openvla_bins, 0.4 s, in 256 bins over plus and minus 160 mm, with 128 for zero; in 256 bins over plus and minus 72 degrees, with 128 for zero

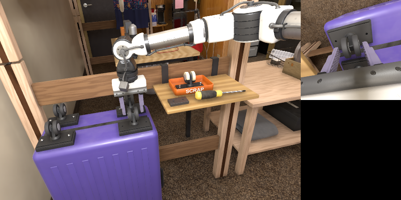R -64 35 700, 8 87 48, -98 16 -13, 54. Base. Camera 1101, -7 -87 -48

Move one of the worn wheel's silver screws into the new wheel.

175 74 139 132 175 154 124 128 128 128
